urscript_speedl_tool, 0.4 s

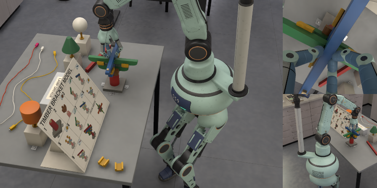R -147 1032 1388, 8 100 -2, -98 9 18, 11, tips 0 -20 146, 7 9 142, -5 9 141. Base. Camera 1225, 0 68 73, 100 1 0

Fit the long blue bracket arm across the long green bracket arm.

speedl(in_tool([-0.003, 0.000, 0.010, 0.00, 0.00, 0.02]), a=5)
rq_move(255)
set_thumb([0.000, 0.000, 0.000])
set_index([0.000, 0.000, 0.000])
set_middle([0.000, 0.000, 0.000])
set_base([0.000, 0.000, 0.000])
